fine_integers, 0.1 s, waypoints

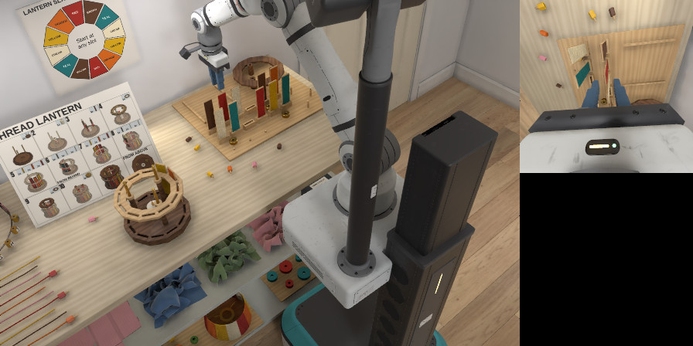R 656 86 189, -1 0 -100, 100 3 -1, 26. Base. Camera -519 619 1092, 61 -33 -72, -56 -83 -9
65636,8589,18877,-21856,-22456,17,2582,0,0,0

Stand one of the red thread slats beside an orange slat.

65856,8200,17677,-21819,-22663,11,2582,6,-2,-8
